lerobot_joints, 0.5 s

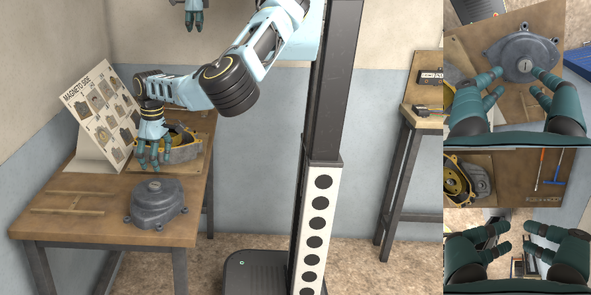R joints 53 88 -44 132 95 -97 134, 344 -319 1207, -1 1 -100, 0 -100 -1, 16, tips 19 -16 109, 19 16 109, -19 16 109, -19 -16 109. L joints 41 61 -68 113 -120 78 127, 391 251 980, 1 0 -100, 24 97 1, 44, tips 18 30 131, 19 -30 131, -19 -30 131, -19 30 131. Torso joints 899. Base. Camera 155 1162 1520, 5 -88 -47, -100 -6 0
{"right_j1.pos": 52.8, "right_j2.pos": 87.8, "right_j3.pos": -43.9, "right_j4.pos": 132.2, "right_j5.pos": 95.4, "right_j6.pos": -97.4, "right_j7.pos": 134.2, "right_grip.pos": 14, "right_thumb_x.pos": 18.5, "right_thumb_y.pos": -16.0, "right_thumb_z.pos": 108.8, "right_index_x.pos": 18.6, "right_index_y.pos": 16.2, "right_index_z.pos": 109.1, "right_middle_x.pos": -18.6, "right_middle_y.pos": 16.3, "right_middle_z.pos": 109.3, "right_ring_x.pos": -18.6, "right_ring_y.pos": -15.9, "right_ring_z.pos": 109.0, "left_j1.pos": 40.6, "left_j2.pos": 61.0, "left_j3.pos": -68.2, "left_j4.pos": 113.1, "left_j5.pos": -120.5, "left_j6.pos": 78.0, "left_j7.pos": 126.7, "left_grip.pos": 39, "left_thumb_x.pos": 18.4, "left_thumb_y.pos": 29.9, "left_thumb_z.pos": 131.4, "left_index_x.pos": 18.6, "left_index_y.pos": -29.9, "left_index_z.pos": 130.9, "left_middle_x.pos": -18.6, "left_middle_y.pos": -29.9, "left_middle_z.pos": 131.0, "left_ring_x.pos": -18.6, "left_ring_y.pos": 29.8, "left_ring_z.pos": 130.9, "t1.pos": 899.3, "forward.pos": 0.0, "left.pos": 0.0, "turn_left.pos": 0.0}

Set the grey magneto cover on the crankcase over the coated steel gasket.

{"right_j1.pos": 52.8, "right_j2.pos": 87.7, "right_j3.pos": -43.9, "right_j4.pos": 132.2, "right_j5.pos": 95.4, "right_j6.pos": -97.4, "right_j7.pos": 134.2, "right_grip.pos": 15, "right_thumb_x.pos": 18.6, "right_thumb_y.pos": -15.5, "right_thumb_z.pos": 108.8, "right_index_x.pos": 18.6, "right_index_y.pos": 16.8, "right_index_z.pos": 108.9, "right_middle_x.pos": -18.6, "right_middle_y.pos": 16.3, "right_middle_z.pos": 109.2, "right_ring_x.pos": -18.6, "right_ring_y.pos": -15.9, "right_ring_z.pos": 108.9, "left_j1.pos": 39.5, "left_j2.pos": 61.5, "left_j3.pos": -68.5, "left_j4.pos": 109.8, "left_j5.pos": -120.1, "left_j6.pos": 75.6, "left_j7.pos": 123.1, "left_grip.pos": 39, "left_thumb_x.pos": 18.4, "left_thumb_y.pos": 30.2, "left_thumb_z.pos": 131.5, "left_index_x.pos": 18.6, "left_index_y.pos": -29.9, "left_index_z.pos": 131.2, "left_middle_x.pos": -18.6, "left_middle_y.pos": -30.1, "left_middle_z.pos": 131.2, "left_ring_x.pos": -18.6, "left_ring_y.pos": 30.2, "left_ring_z.pos": 131.2, "t1.pos": 899.3, "forward.pos": 0.1, "left.pos": 0.0, "turn_left.pos": 0.0}
